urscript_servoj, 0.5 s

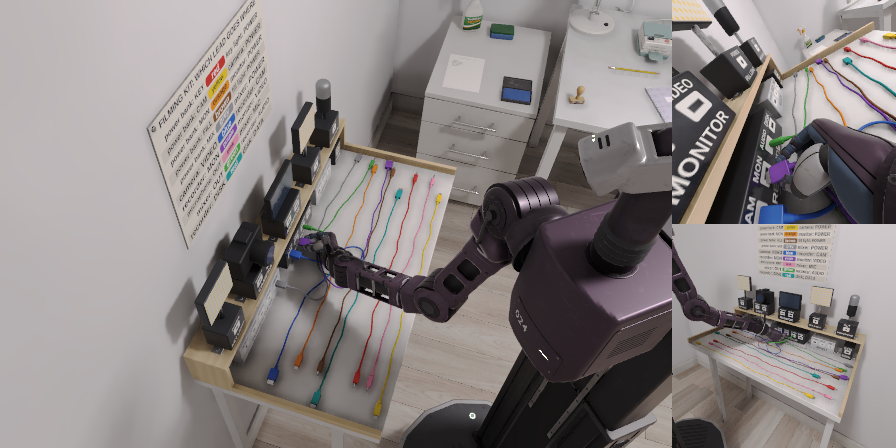R joints 10 5 63 58 -78 -24 172, 297 -595 828, 65 -66 -38, -76 -59 -28, 1, tips -1 29 102, 15 49 106, 6 38 52, -9 36 46, -19 35 42. Torso joints 823. Base. Camera 555 289 2048, -22 -58 -78, -93 36 0
servoj([0.1777, 0.0941, 1.0920, 1.0183, -1.3647, -0.4227, 2.9988])
rq_move(251)
set_thumb([-0.001, 0.029, 0.102])
set_index([0.015, 0.049, 0.106])
set_middle([0.006, 0.038, 0.052])
set_ring([-0.009, 0.036, 0.046])
set_little([-0.019, 0.035, 0.042])
set_torso([0.823])
set_base([0.000, 0.000, 0.0000])

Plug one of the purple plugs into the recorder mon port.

servoj([0.1512, 0.0518, 1.1028, 1.1497, -1.0885, -0.4601, 2.6387])
rq_move(255)
set_thumb([0.014, 0.052, 0.094])
set_index([0.019, 0.024, 0.093])
set_middle([0.005, 0.037, 0.053])
set_little([-0.018, 0.035, 0.042])
set_base([0.000, 0.000, -0.0001])
